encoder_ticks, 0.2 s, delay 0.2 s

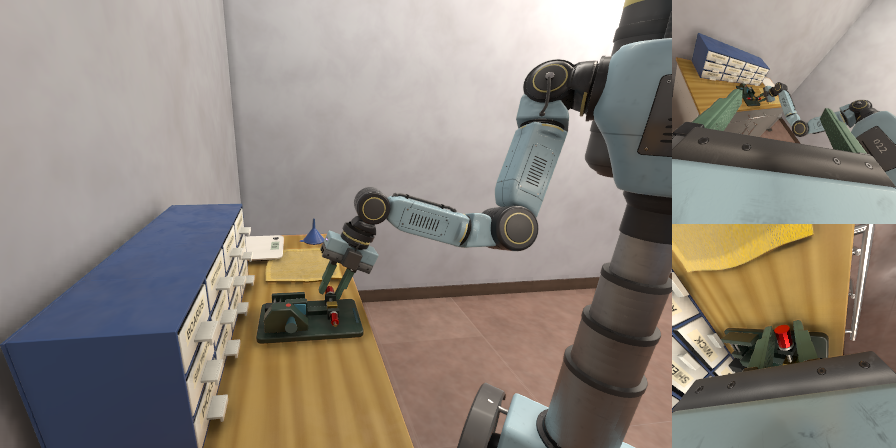R joints 25 -2 49 91 -16 -82 84, 434 -526 847, 32 -26 -91, -65 65 -41, 27. L joints 54 36 -30 87 -51 72 -34, 494 112 1247, -4 -100 -7, -92 1 39, 110. Torso joints 369. Camera 929 -132 1226, -75 -58 -33, -61 79 1
2336,2025,2602,3078,1868,1116,3000,27,2659,2454,1703,3042,1463,2865,1667,110,369

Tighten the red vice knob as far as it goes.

2530,2200,2612,2708,1804,874,3033,27,2659,2454,1703,3042,1463,2866,1666,110,369
